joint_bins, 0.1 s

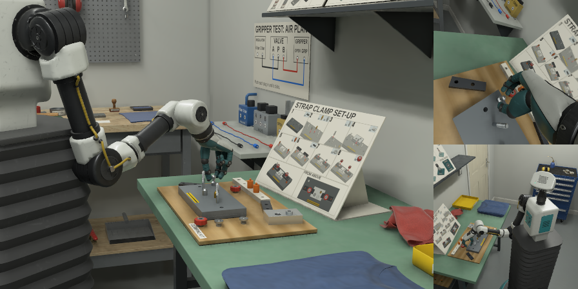R joints 11 1 104 -2 -78 4, 497 -243 68, 0 0 -100, 100 -7 0, 25, tips 15 27 124, 23 68 125, 7 67 125, -10 41 63, -22 40 57. Torso joints 437. Base. Camera -791 -1254 481, 77 60 -19, 61 -79 0

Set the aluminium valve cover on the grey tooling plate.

128 128 128 128 128 128 64 128 128 128 128 128 128 128 128 128 128 128 129 129 127 129 128 128 128 128
